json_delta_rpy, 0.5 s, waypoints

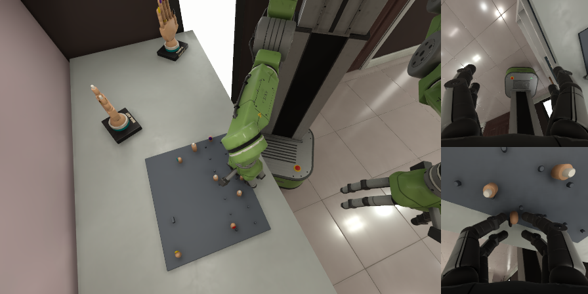R 500 -203 27, -14 9 -99, -53 -85 0, 24, tips 18 -20 146, 18 20 147, -18 20 146, -18 -20 147. L 562 106 167, 0 0 -100, 0 -100 0, 126, tips 18 74 147, 18 -74 147, -18 -74 147, -18 74 147. Base. Camera 752 -218 638, -47 -13 -87, -24 97 -1

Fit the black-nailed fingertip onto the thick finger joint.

{"right": {"position": {"x": -1.0, "y": 0.4, "z": -0.8}, "grip": 0.06, "thumb": {"thumb_x": 0.0, "thumb_y": 8.1, "thumb_z": 0.0}, "index": {"index_x": 0.0, "index_y": -9.7, "index_z": 0.0}, "middle": {"middle_x": 0.0, "middle_y": -8.6, "middle_z": 0.0}, "ring": {"ring_x": 0.0, "ring_y": 9.7, "ring_z": 0.0}}, "left": {"position": {"x": 0.0, "y": 0.2, "z": 0.0}, "rotation": {"roll": 0.1, "pitch": 0.1, "yaw": 0.0}}, "base": {"forward": 0.1, "left": -0.1, "turn_left": 0.0}}
